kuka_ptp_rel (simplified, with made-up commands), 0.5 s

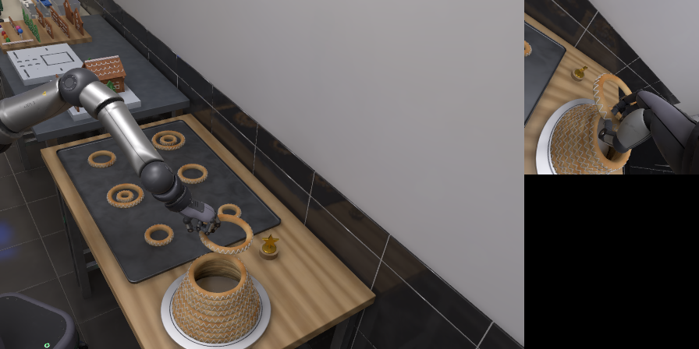R joints 144 48 -94 77 -97 46 107, 116 -726 199, 0 0 -100, 41 -91 0, 3, tips 15 30 90, 15 53 92, 6 38 53, -8 36 47. Torso joints 773. Base. Camera -652 -1095 1022, 77 23 -60, 35 -93 9

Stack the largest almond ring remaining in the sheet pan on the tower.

PTP_REL {A1 1.27, A2 6.40, A3 -1.25, A4 -1.55, A5 3.48, A6 -3.75, A7 -1.24}
GRIP(0.0)
SET_torso({t1 0.9})
